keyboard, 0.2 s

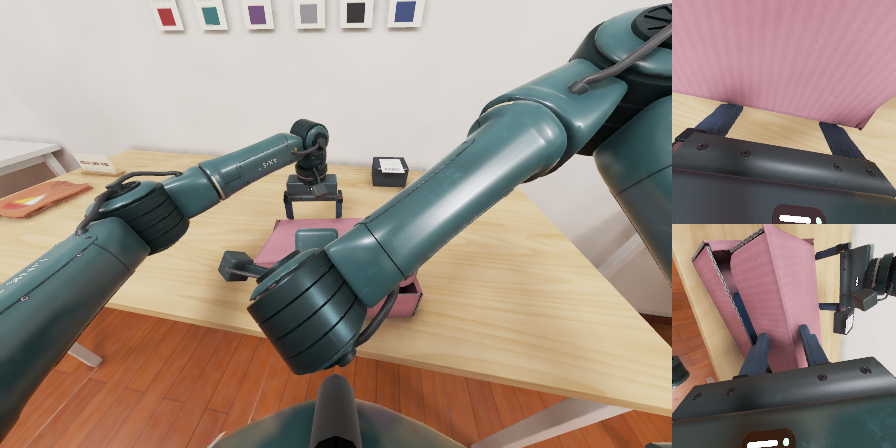R -22 274 241, -2 66 75, -2 -75 66, 43. L -54 347 456, -1 100 0, -100 -1 -4, 106. Base. Head 0 38. Camera 1187, 0 62 79, 100 0 0

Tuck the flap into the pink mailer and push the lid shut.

R> f3 x1
